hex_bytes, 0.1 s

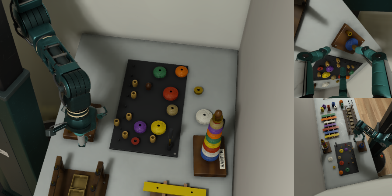R -175 1233 811, 2 90 44, 4 -44 90, 75, tips 0 -46 153, 39 23 153, -40 23 153. Base. Camera 1332, 1 81 59, 100 -1 0

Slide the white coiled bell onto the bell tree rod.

6FB81779A84E8427597C9800800800800800800800800800800800800
